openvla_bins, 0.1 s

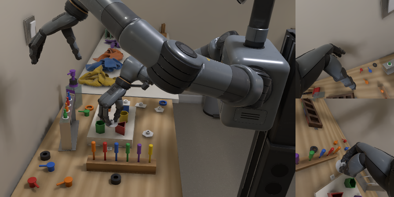R -141 83 1107, -6 88 47, -81 23 -54, 11, tips 17 29 123, 24 57 124, 6 56 125, -14 43 57. L -265 -124 846, -6 88 47, 98 -4 21, 96, tips 17 13 122, 29 -106 123, 6 -107 125, -18 -107 121. Base. Camera 764, 6 -88 -47

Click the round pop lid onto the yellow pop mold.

131 122 145 129 128 128 0 128 128 128 128 128 128 128 128 128 128 128 128 128 128 128 128 128 128 255 128 128 128 128 128 128 128 128 128 128 128 128 128 128 128
